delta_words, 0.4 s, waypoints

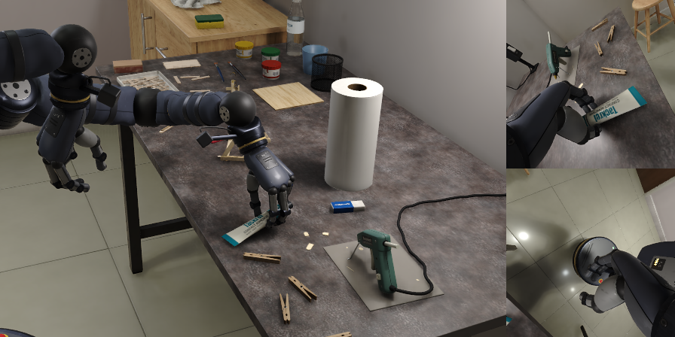R -260 576 1011, 31 85 42, -66 52 -55, 28, tips 15 25 124, 23 68 125, 6 68 125, -10 40 66, -21 39 60. L 38 766 1182, 0 100 0, -67 0 74, 27, tips 15 -24 124, 24 -66 125, 6 -66 125, -9 -40 59, -21 -40 53. Camera 789, 1 49 87, 100 -2 0

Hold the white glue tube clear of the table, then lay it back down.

R right 0t500500500r500500500l501500499 L left 10 up 46 near 4 cw 5 tipright 4 close 15t501492498i499504499m500503499r500499498l500499499
